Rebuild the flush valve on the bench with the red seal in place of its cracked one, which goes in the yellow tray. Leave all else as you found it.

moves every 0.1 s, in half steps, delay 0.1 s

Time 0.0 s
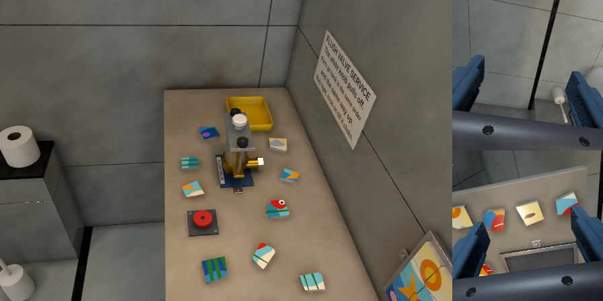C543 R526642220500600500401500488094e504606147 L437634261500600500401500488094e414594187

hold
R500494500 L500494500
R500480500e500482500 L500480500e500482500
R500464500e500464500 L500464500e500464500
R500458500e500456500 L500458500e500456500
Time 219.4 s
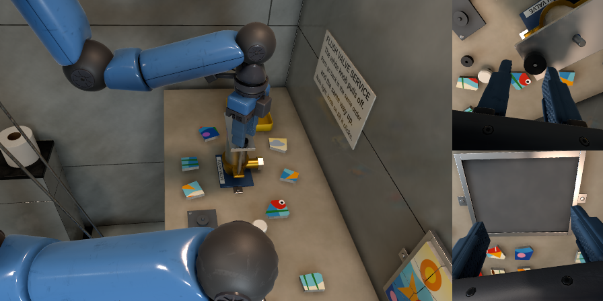C543 R508632294500600500471500596094e432596303 L519630402500600500552500585046e442591404

L499472426500466500500
L499500431500466500500
L500522439498466501500
L500542448498466501500
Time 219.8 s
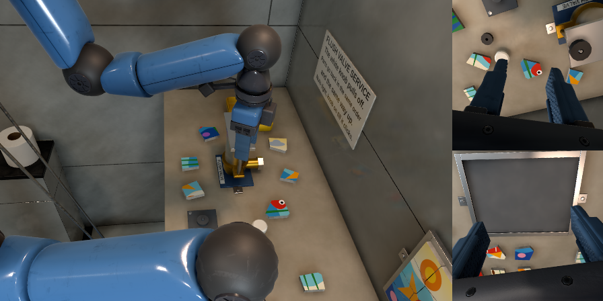C543 R508632294500600500471500596094e432596303 L519629386500600500528500596046e443590400

L500558454500466500500
L499570457500464500500
L500576459498464501500
L501580461497466499500
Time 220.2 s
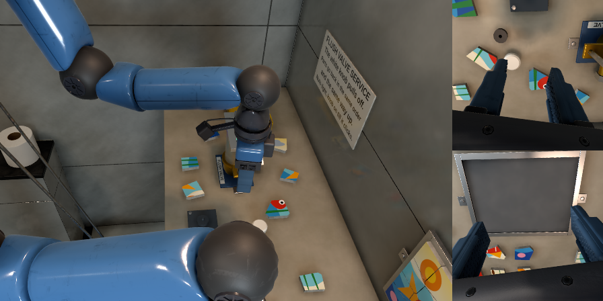C543 R508632294500600500471500596094e432596303 L519644376499600500501500600046e443590397

L501582461499466498500
L499582461499466498500
L498576464499468498500
L499558472500476500500
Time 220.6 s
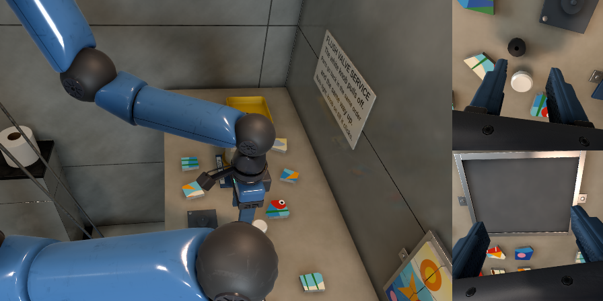C543 R508632294500600500471500596094e432596303 L519660369500600500478500598046e444589394

L501536482500484500500
L501516493
L499504498499498498500
hold
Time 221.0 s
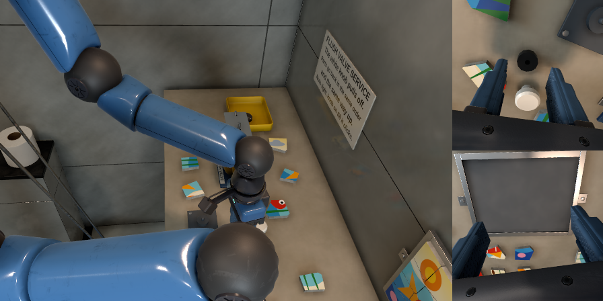C543 R508632294500600500471500596094e432596303 L519667366500600500468500595046e447588392

hold
L500512500
L500526500
L502534499
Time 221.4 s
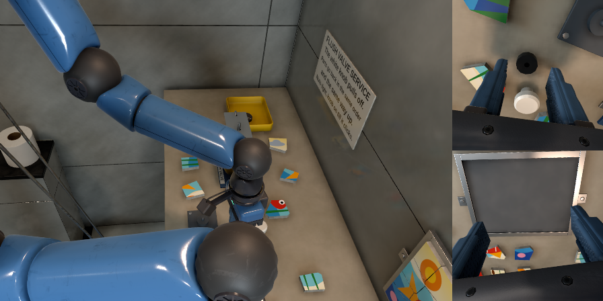C543 R508632294500600500471500596094e432596303 L519670366500600500468500595046e447587392

L500536500
L500528500
L500516500500500500469
L500508500
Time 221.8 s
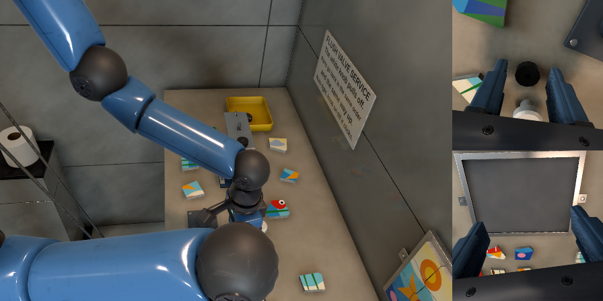C543 R508632294500600500471500596094e432596303 L519676365500600500468500595046e450586391

L500504500
hold
hold
hold
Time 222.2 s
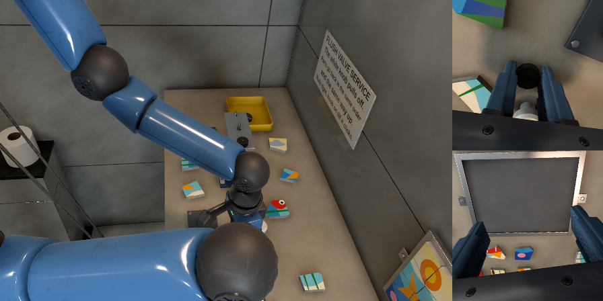C543 R508632294500600500471500596094e432596303 L519677365500600500468500595026e451586390

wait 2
L498486501
L499466503
L501440506500496500500
L499418513500492500500
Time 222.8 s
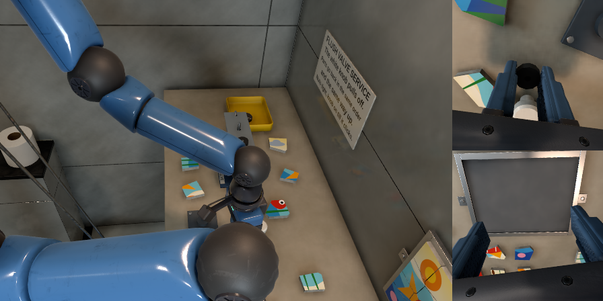C543 R508632294500600500471500596094e432596303 L519669366500600500467500594026e447588392

L496408528500488500500
L497408540500482500500
L498414553501474502500
L497422564501468502500
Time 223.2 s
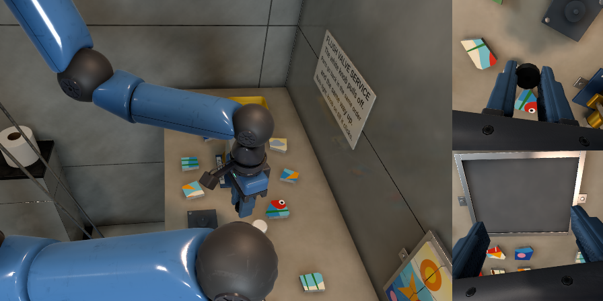C543 R508632294500600500471500596094e432596303 L519652373501600500457500590026e442590395

L497432569501466502500
L496442573501466502500
L495448576500464500500
L496454578500464500500
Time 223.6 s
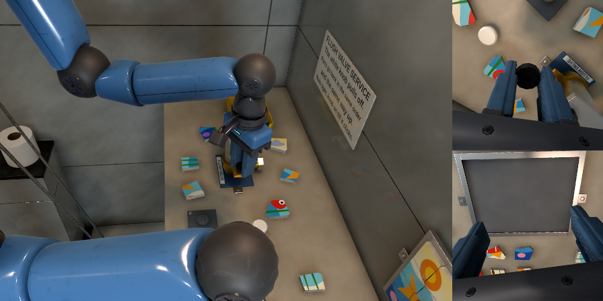C543 R508632294500600500471500596094e432596303 L518637388500600500436500576026e440591400

L497462580501466502500
L498468581501466502500
L497474584502464499500
L495482587502464499500
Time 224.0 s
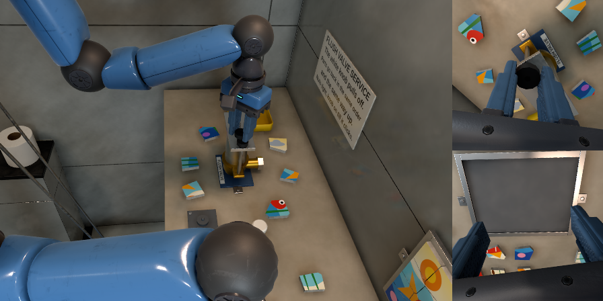C543 R508632294500600500471500596094e432596303 L517629406500600500417500556026e440591405

L494492587500466500500
L496500588500466500500
L496516588502466499500
L497528580502470499500
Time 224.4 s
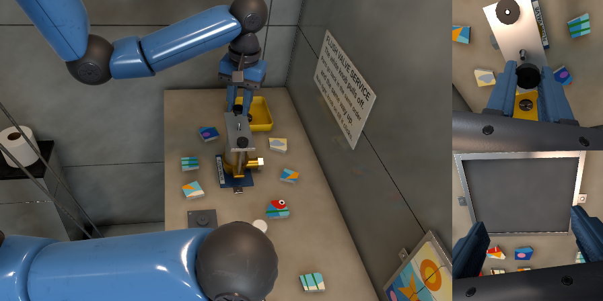C543 R508632294500600500471500596094e432596303 L516629428500600500404500529026e441591412

L498532551500480500500
L499528522
L498516505503498501500
hold
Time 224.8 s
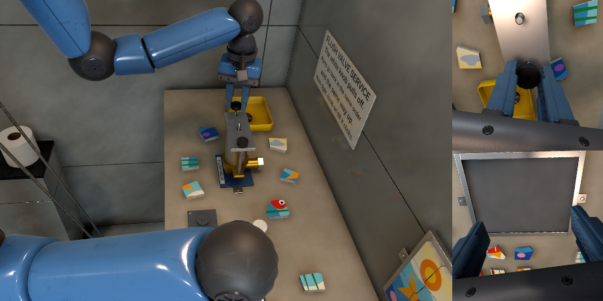C543 R508632294500600500471500596094e432596303 L516635436500600500402500520026e440591414

L499500498500500500500
hold
hold
L500504500
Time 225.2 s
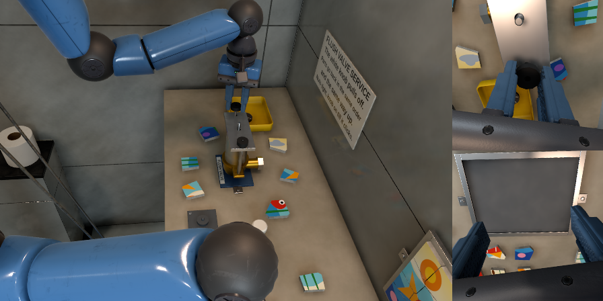C543 R508632294500600500471500596094e432596303 L516635435500600500402500520026e440591414

L500508500
L500512500
L500512500
L500514500
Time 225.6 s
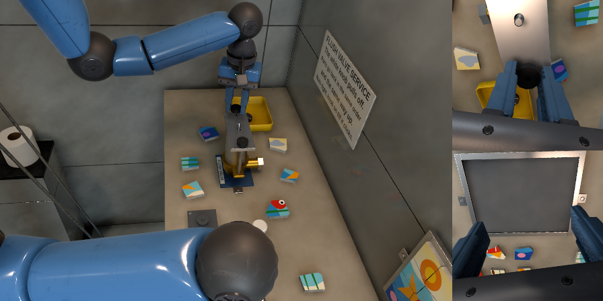C543 R508632294500600500471500596094e432596303 L516637435500600500402500520026e440591414

L500512500
L500506500
hold
hold
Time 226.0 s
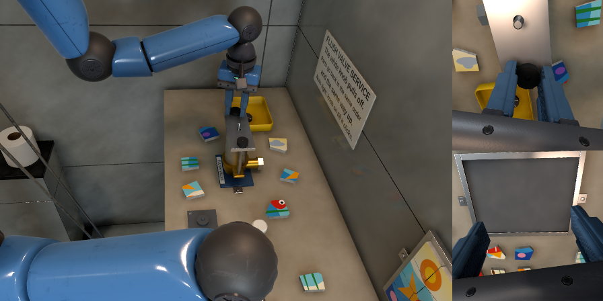C543 R508632294500600500471500596094e432596303 L516639435500600500402500520026e440591414

L500502500500522500500
L500502500500548500500
L500502500500574500500
L500502500500594500500
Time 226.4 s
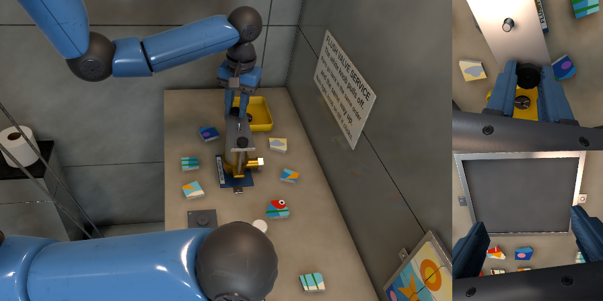C543 R508632294500600500471500596094e432596303 L516639435500600500410500543026e440591414

L500502500500602500500
L500502500500604500500
L500502500500606500500
L500502500500606500500
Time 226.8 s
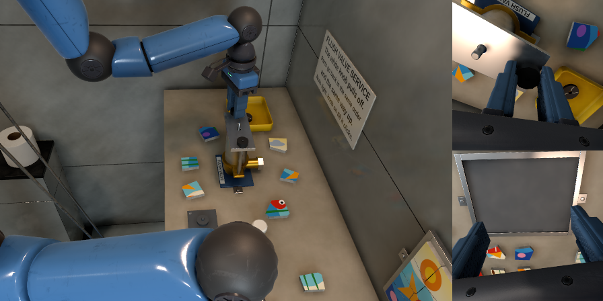C543 R508632294500600500471500596094e432596303 L516639435500600500465500594026e440591414

L500504500500606500500
L500504500500606500500
L500504500500606500500
L500504500500604500500
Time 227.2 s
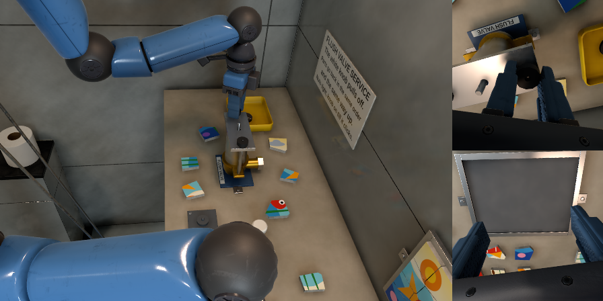C543 R508632294500600500471500596094e432596303 L516639435500600500543500590026e440591414

L500504500500604500500
L500504500500606500500
L500504500500606500500
L500504500500606500500
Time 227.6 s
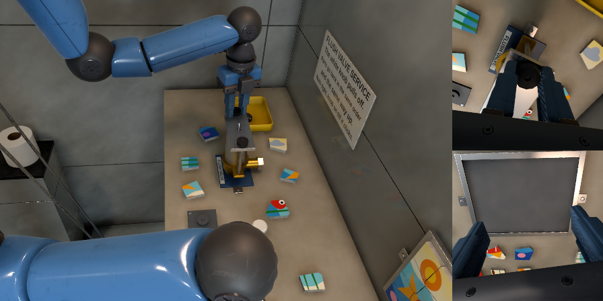C543 R508632294500600500471500596094e432596303 L516639435500600500595500533026e440591414

L500504500500606500500
L500504500500606500500
L500504500500604500500
L500504500500602500500
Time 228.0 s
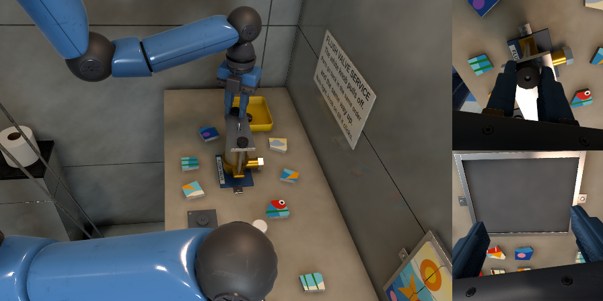C543 R508632294500600500471500596094e432596303 L516639435500600500589500455026e440591414

L500504500500584500500
L500504500500560500510
L500504500500538500500
L500504500500520500500
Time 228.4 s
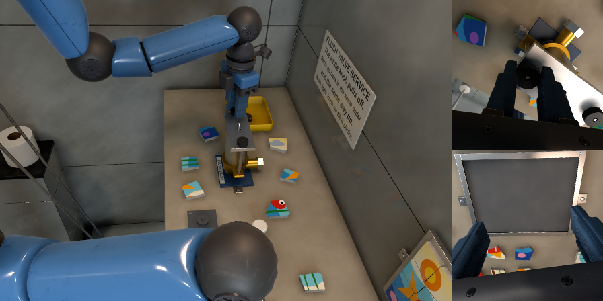C543 R508632294500600500471500596094e432596303 L516639435500600500552500415026e440591414

L500504500500508500500
hold
hold
hold
